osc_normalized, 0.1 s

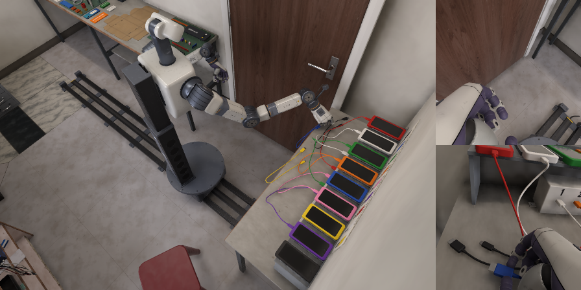R 658 -559 809, 44 -8 -89, -18 -98 0, 4, tips 18 33 107, 18 59 109, 6 45 65, -10 42 58, -22 41 53. L 365 63 841, -51 -44 -74, -86 21 46, 14, tips 17 -26 106, 17 -67 108, 7 -43 74, -10 -40 66, -21 -39 60. Base. Camera -317 -1032 2104, 26 48 -84, 79 -60 -10

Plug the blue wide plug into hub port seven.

[0.000, 0.000, 0.000, 0.000, 0.000, 0.000, 1.00, 0.000, 0.000, 0.000, 0.000, 0.000, 0.000, 0.000, 0.000, 0.000, 0.000, 0.000, 0.000, 0.000, 0.000, 0.000, 0.000, 0.000, 0.000, 0.000, 0.000, 0.000, 0.70, 0.000, 0.000, 0.000, 0.000, 0.000, 0.000, 0.000, 0.000, 0.000, 0.000, 0.000, 0.000, 0.000, 0.000, 0.000, 0.000, 0.000, 0.000]
